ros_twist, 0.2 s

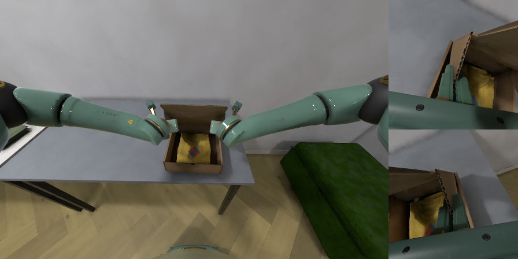R 542 -122 231, 76 -7 -64, -14 -99 -6, 3. L 552 117 228, 77 0 -64, 9 -99 11, 3. Base. Head 0 45. Camera 131 0 626, 71 0 -71, 0 -100 0

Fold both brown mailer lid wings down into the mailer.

right_twist: {linear: {x: -0.036, y: 0.001, z: -0.039}, angular: {x: -0.02, y: -0.24, z: -0.01}}
right_gripper: {position: 0.005}
left_twist: {linear: {x: -0.035, y: 0.002, z: -0.041}, angular: {x: -0.01, y: -0.24, z: -0.01}}
left_gripper: {position: 0.005}
cmd_vel: {linear: {x: 0.000, y: 0.000}, angular: {z: 0.00}}
head: {pan: 0.00, tilt: 0.00}
